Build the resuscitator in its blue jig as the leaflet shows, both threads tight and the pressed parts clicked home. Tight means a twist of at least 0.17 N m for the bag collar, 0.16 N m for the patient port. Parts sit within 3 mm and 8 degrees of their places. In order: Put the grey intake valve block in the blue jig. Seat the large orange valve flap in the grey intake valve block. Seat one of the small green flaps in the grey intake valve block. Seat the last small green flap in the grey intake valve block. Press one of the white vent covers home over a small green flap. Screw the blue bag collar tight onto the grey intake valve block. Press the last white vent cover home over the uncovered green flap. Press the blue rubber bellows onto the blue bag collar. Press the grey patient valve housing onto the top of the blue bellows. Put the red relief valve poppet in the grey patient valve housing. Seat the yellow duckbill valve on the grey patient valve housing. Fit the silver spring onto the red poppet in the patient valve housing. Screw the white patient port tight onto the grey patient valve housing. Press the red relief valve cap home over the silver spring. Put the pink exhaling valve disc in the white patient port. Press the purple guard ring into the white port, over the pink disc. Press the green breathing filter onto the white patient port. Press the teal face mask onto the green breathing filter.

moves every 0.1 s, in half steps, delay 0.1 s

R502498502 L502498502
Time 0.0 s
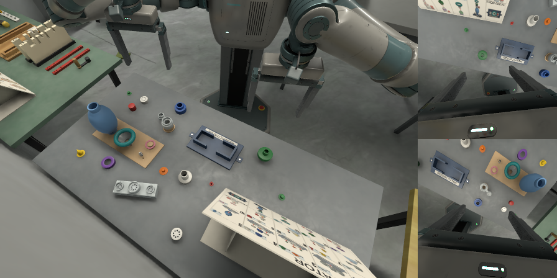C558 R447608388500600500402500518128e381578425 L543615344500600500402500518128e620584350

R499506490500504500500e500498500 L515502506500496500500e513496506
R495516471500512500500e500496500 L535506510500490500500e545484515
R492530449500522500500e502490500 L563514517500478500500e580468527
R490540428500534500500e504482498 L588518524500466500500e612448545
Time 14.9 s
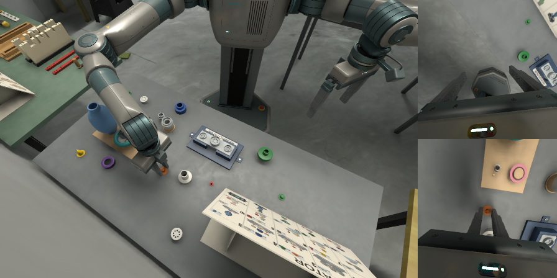C558 R451674323500600500552500585024e406599394 L591627356500600500410500456128e670578380

hold
R500498502500500500476
hold
hold
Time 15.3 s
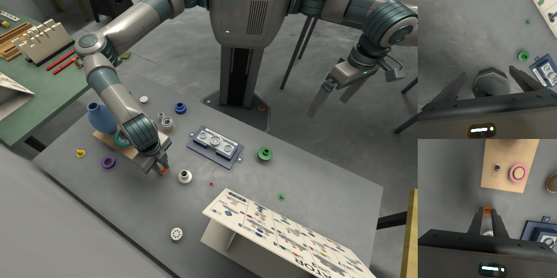C558 R451675323500600500552500585010e406599394 L591627356500600500410500456128e670578380

hold
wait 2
R504486504
R511472507e502482496
R530456519498498500500
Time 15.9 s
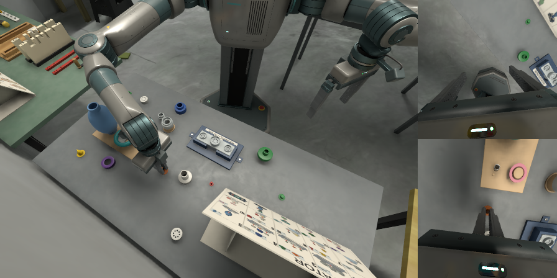C558 R452674323500600500553500585010e406599394 L591627356500600500410500456128e670578380

R553446532500494500500
R576442545500492500500
R593442553500492500500
R602444556500492500500
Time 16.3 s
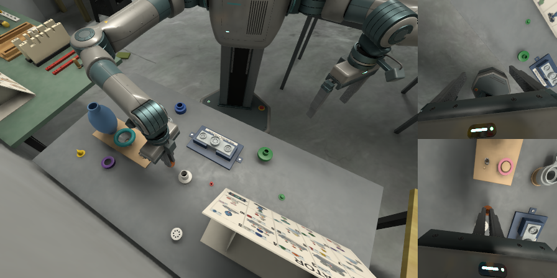C558 R461665328500600499550501587010e406594394 L591627356500600500410500456128e670578380

R606448560502492500500
R606452560502492498500
R608458560502492498500
R606468560502492498500
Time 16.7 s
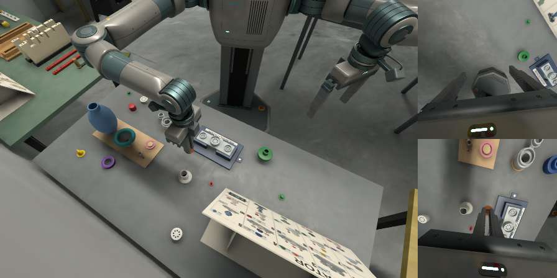C558 R479657337499600499546501589010e411590389 L591627356500600500410500456128e670578380

R604478560502492500500
R589494552500494500500
R570510542500496500500e543500475
R543526527500496498500e528512485
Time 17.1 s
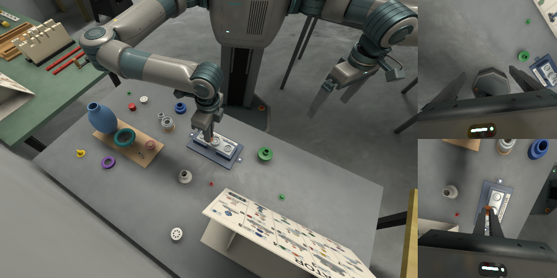C558 R498654347499600500542501591010e421588383 L591627356500600500410500456128e670578380

R523532515
R509526507
hold
hold
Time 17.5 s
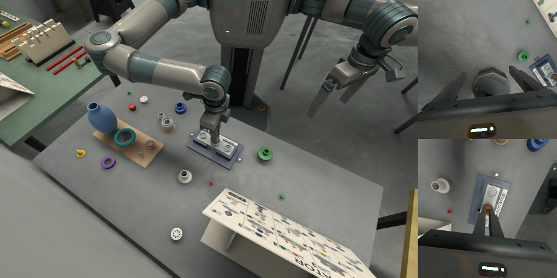C558 R501659348500600500541500591010e423590382 L591627356500600500410500456128e670578380

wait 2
R498500502
R500504502
R500508502
R500510502
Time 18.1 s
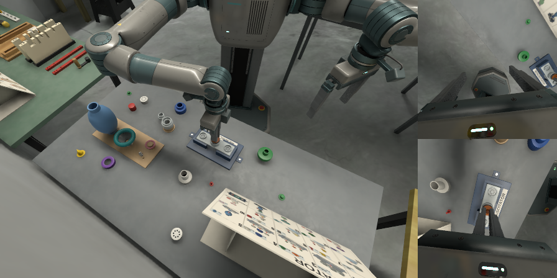C558 R501659348500600500541500591010e423591382 L591627356500600500410500456128e670578380

R498510502
R498510502
R498510502
R500510502
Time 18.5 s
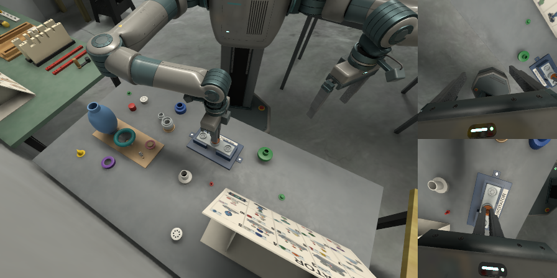C558 R501661348500600500541500591010e423592382 L591627356500600500410500456128e670578380

R500510502
hold
hold
R498502502500500500514
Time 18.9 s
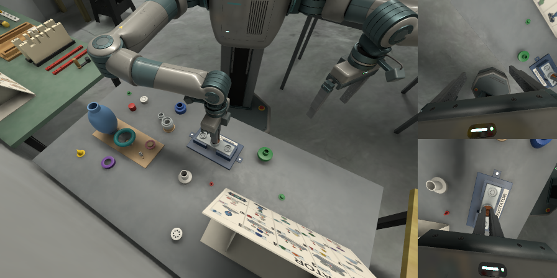C558 R501663348500600500541500591010e423593382 L591627356500600500410500456128e670578380

R498502502500500500510
hold
hold
R500498502
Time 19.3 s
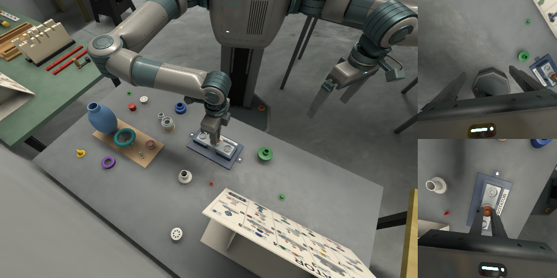C558 R501663348500600500541500591020e423593382 L591627356500600500410500456128e670578380

R500482502
R500464502500500500504
R500440502
R498426504
R498430504
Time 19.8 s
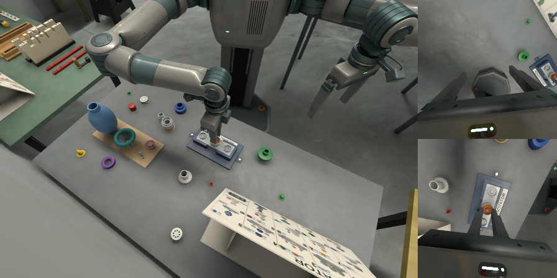C558 R501657348500600500541500591024e423588382 L591627356500600500410500456128e670578380

R498444502
R498468502
hold
R500494502
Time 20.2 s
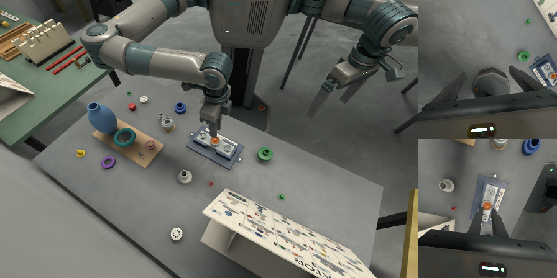C558 R501649348500600500541500591024e423585382 L591627356500600500410500456128e670578380

hold
hold
R500496502 L498496502
R498488502e502490498 L498488502e498492498
R498476502e502478498 L498476502e498480498
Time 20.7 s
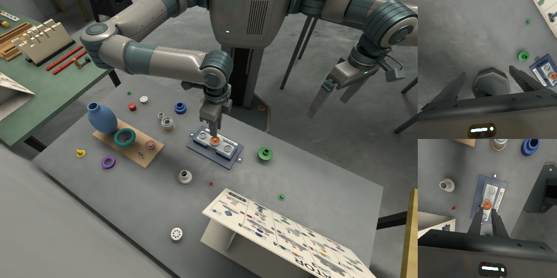C558 R501648348500600500541500591024e423584382 L591627356500600500410500456128e670578380

R498462504e502464500 L500462504e498466498
R500450504e502454498 L500450504e498454498
R500440504e502444498 L500438504e498446498
R500430502e502438498 L498428502e498438498
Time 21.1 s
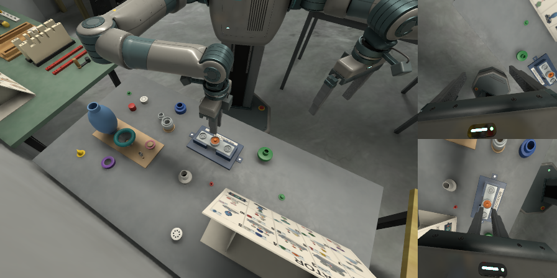C558 R501641348500600500541500591024e423576382 L591620356500600500410500456128e670570380

R498434502e502440498 L498432502e496440498
R498442502e502448498 L498440502e498448498
R498450502e502454498 L498450502e498454498
R498452502e502456498 L498452502e498456498
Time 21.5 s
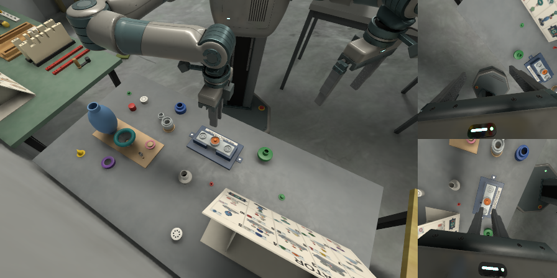C558 R501632348500600500541500591024e423568382 L591611356500600500410500456128e670563380

R498454502e502458498 L498456502e498458498
R498458502e502462498 L498458504e498460498
R498458502e502462498 L498456504e500460498
R500456502e502458498 L500454504e498458498
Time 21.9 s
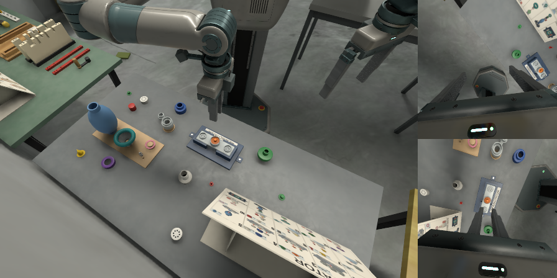C558 R501624348500600500541500591024e423561382 L591603356500600500410500456128e670555380

R500450502e502454498 L500448502e498454498
R500450504e502454498 L500450502e498454498
R498448504e502452498 L498448502e498452498
R498450504e502456498 L498450502e498454498
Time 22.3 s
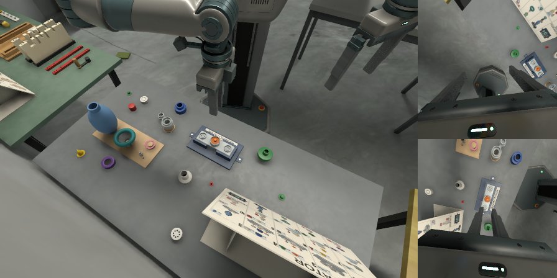C558 R501616348500600500541500591024e423553382 L591595356500600500410500456128e670547380

R498454502e502458498 L498454504e498458498
R498456502e502460498 L498454504e498458496
R498452502e502454498 L498450504e498454498
R498454502e502456498 L498452502e498456498
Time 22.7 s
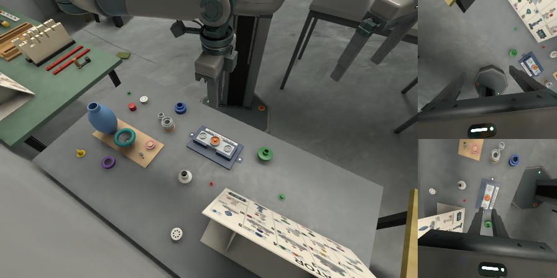C558 R501609348500600500541500591024e423545382 L591588356500600500410500456128e670540380

R498456504e502460498 L498456502e498460498
R500458504e502462498 L498458502e500462498
R500462502e502462498 L498462502e500462498
R500470502e502468498 L498470502e500466498
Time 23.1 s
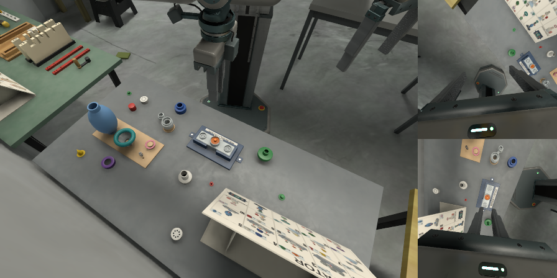C558 R501601348500600500541500591024e423538382 L591580356500600500410500456128e670532380

R498482502 L500482504
hold
hold
L498496502
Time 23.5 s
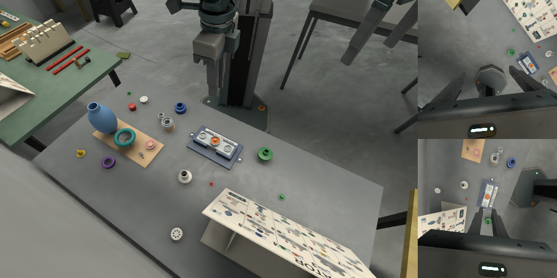C558 R501598348500600500541500591024e423534382 L591577356500600500410500456128e670528381

hold
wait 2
B501502497
B505510486
B511520469
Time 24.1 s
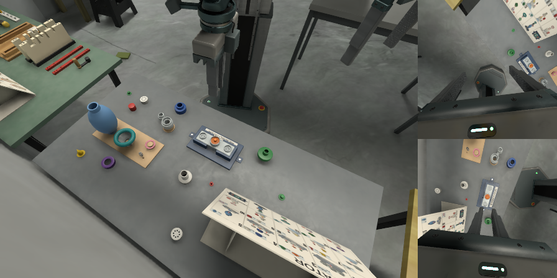C558 R501598348500600500541500591024e423534382 L591576356500600500410500457128e670528380

B517531453
B522538442
R504500498 B525543435
B526544433
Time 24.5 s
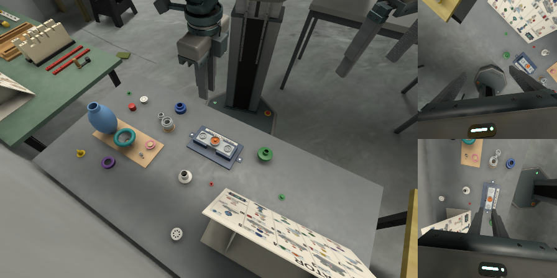C558 R494598345500600500552500585024e421534388 L585576341500600500405500469128e666528355

B525542436
B521536444
B516528456
B510518472
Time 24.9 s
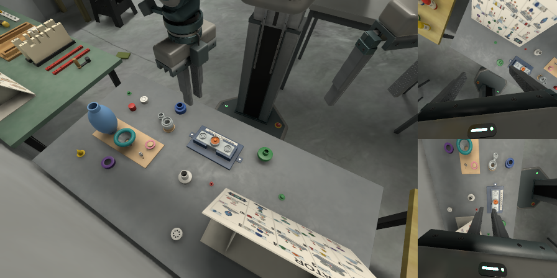C558 R484598341500600500569500573024e421534399 L572577318500600500401500488128e653527313

B504507488
hold
hold
hold
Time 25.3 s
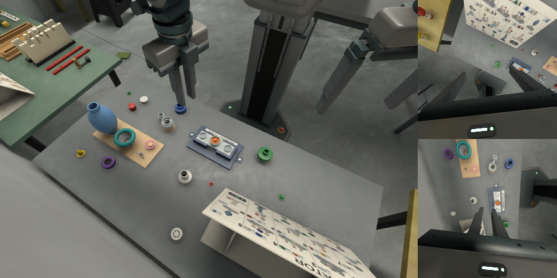C558 R482598341500600500571500570024e421534401 L568576316500600500400500492128e651527310

hold
hold
hold
hold
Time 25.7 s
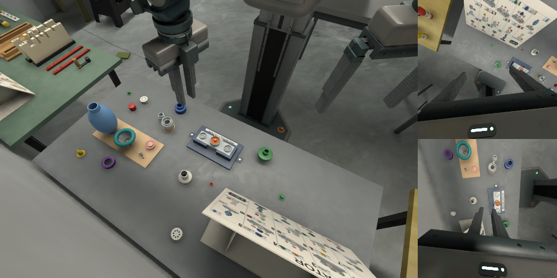C558 R482598341500600500571500570024e421534400 L569577315500600500400500492128e651528310

hold
hold
hold
R498500504
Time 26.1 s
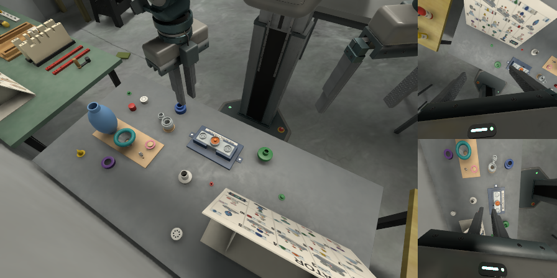C558 R482598341500600500571500570024e421534400 L569576316500600500400500492128e651528310

R486510517
R468522533500498500500
R446540554500496500500
R428554570500494500500
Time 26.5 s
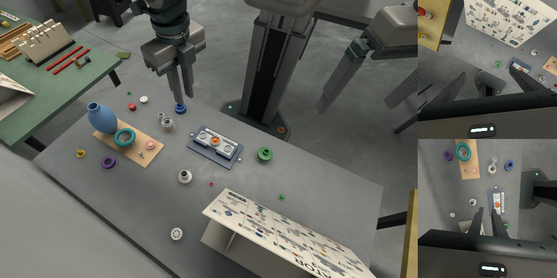C558 R478601345500600500570500571024e417536405 L569577315500600500400500492128e651528310

R417562581500494500500
R412566587500494500500
R412566587500494500500
R414568587500494500500
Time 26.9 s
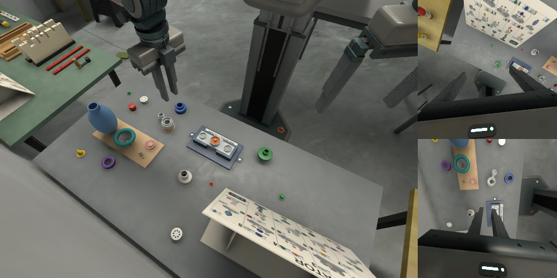C558 R465611357500600500568500573024e409541418 L568576316500600500400500492128e651528310

R414568587500492500500e455530614
R414568585500492500500e461526614
R412568585500492500500e467524617
R412568585502494500500e473524614
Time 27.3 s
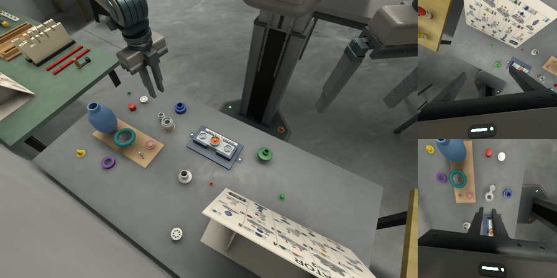C558 R449624373500600499564501577024e400548443 L568576316500600500400500492128e651528310

R414568587500494500500e479520616
R414568585500494500500
R414568587500492500500
R414568585500492500500
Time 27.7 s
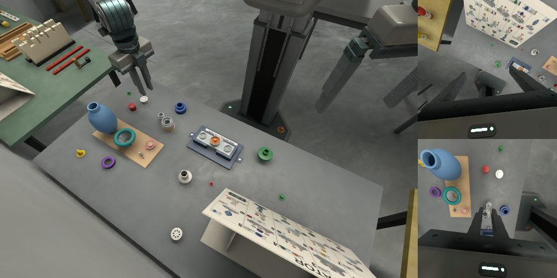C558 R434636388500600500561500579024e397551463 L568576316500600500400500492128e651528310

R414568585500492502500
R414568585500494502500
R414570583500494502500
R414570583500494500500
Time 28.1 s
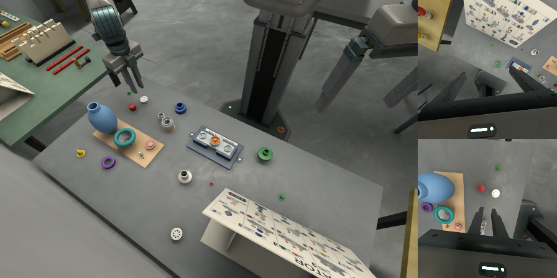C558 R421646400500600500558500581024e397552476 L568576316500600500400500492128e651528310

R414572583500492500500
R417572581500492500500e508496555
R421570578e507496543
R428566570500494502500e506500533
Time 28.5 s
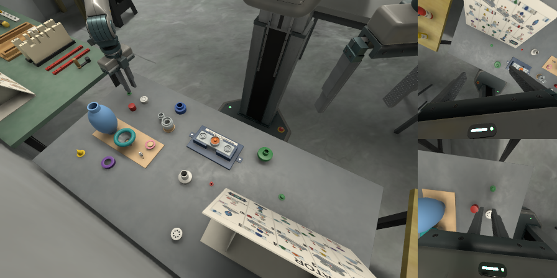C558 R407659414501600500554500584024e399553489 L568576316500600500400500492128e651528310

R443556556e506506523
R461544540e505512513
R479526522
hold
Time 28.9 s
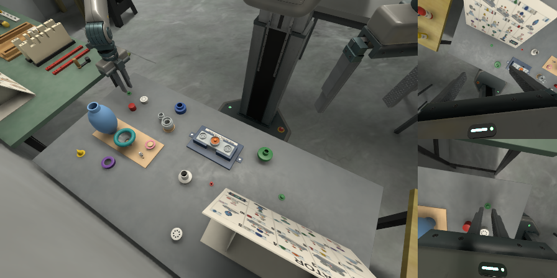C558 R398669424500600500553500585024e400554494 L568576316500600500400500492128e651528310

R500502504
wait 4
R502498500
hold
hold
R502510500
R502520500
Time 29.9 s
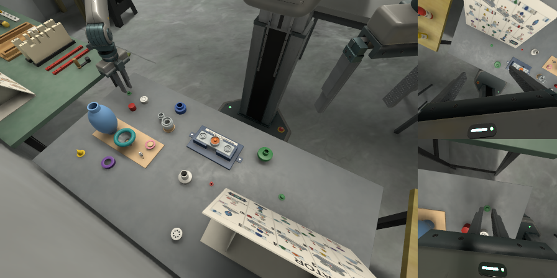C558 R397670424500600500553500585024e400554494 L568576316500600500400500492128e651528310

R502526500
R502522500
R502514500
R502508500
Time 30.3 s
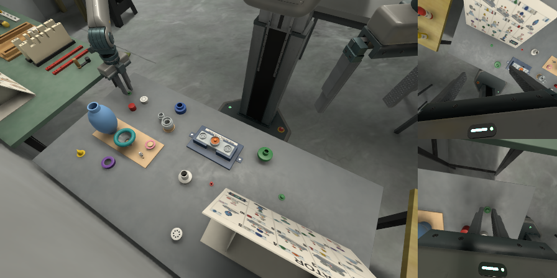C558 R397674424500600500553500585024e400556492 L568576316500600500400500492128e651528310

hold
hold
hold
R502498502500500500476
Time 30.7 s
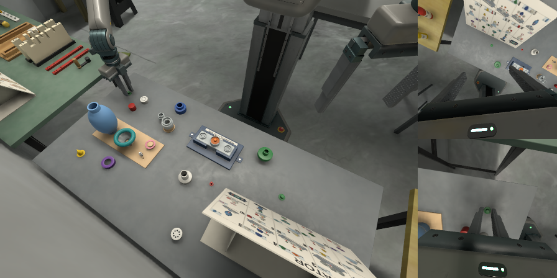C558 R397675424500600500553500585024e400556492 L568576316500600500400500492128e651528310

hold
hold
hold
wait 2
R504480498 L498518496
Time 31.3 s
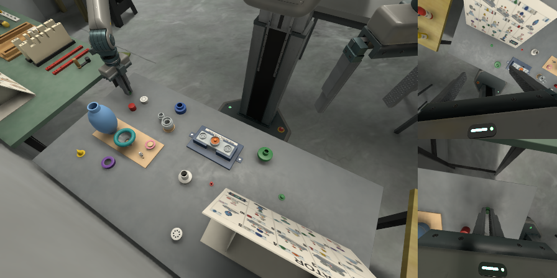C558 R397675424500600500553500585010e400556492 L568576316500600500400500492128e651528310

R513464491500498500500 L495540487
R533448475500494500500 L490570479
R559442460500492500500 L487592470
R581444443500490500500 L484610466
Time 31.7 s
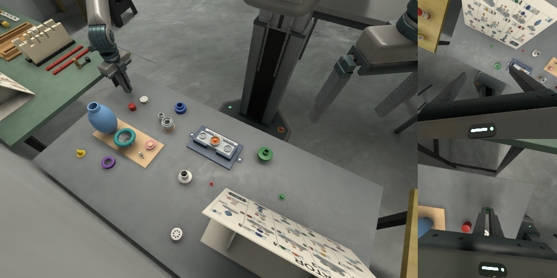C558 R402668420500600500550500586010e400555492 L566586313500600500400500492128e650533309

R596450432500488500500 L484618464500498500482
R603458427500486500500e490508426 L484622466e487552494
R607464425500486500500 L483622468498498502462e483548494
R609468426500486500500 L483622470
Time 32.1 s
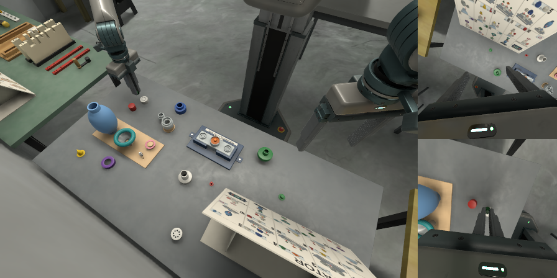C558 R416661410500600500545500589010e399555486 L564604307501600501400501491095e648540308

R609472426500488498500e499520399 L485622470498500502466
R609472426500488498500e504516390 L487622472
R609476424500488498500 L489624475498500502475
R611480424500486500500 L488626479
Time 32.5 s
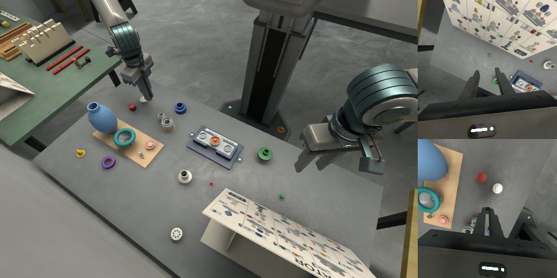C558 R436656395500600500537500593010e398559465 L560628301500600501400500491023e645550307

R609482424500486500500 L490626481
R611482424500486500500 L492624483
R611484424500486500500e534518371 L493624487498498500500
R611486424498488500500 L495620491
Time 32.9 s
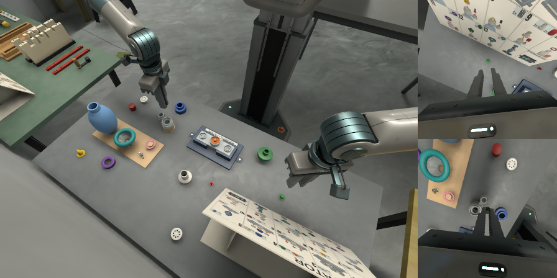C558 R454653381500600500529500596010e402563444 L559650298500600500400500490023e640560308

R611490424498488500500 L496612496
R611494424498488498500 L498594498
R609498424500486498500 L500572500
R607504427500486500500 L500542500
